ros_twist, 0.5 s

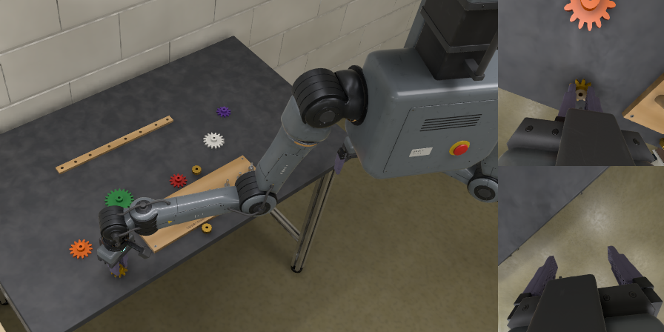R 242 -38 939, 0 0 -100, 0 -100 0, 94. L 55 705 860, 0 0 -100, 69 -72 0, 20. Base. Camera -843 716 2342, 61 -23 -76, -23 -97 11

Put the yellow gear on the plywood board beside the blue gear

right_twist: {linear: {x: 0.000, y: 0.000, z: 0.000}, angular: {x: 0.00, y: 0.00, z: 0.00}}
right_gripper: {position: 0.094}
left_twist: {linear: {x: 0.041, y: -0.054, z: 0.093}, angular: {x: 0.01, y: 0.00, z: -0.21}}
left_gripper: {position: 0.000}
cmd_vel: {linear: {x: 0.000, y: 0.000}, angular: {z: 0.000}}
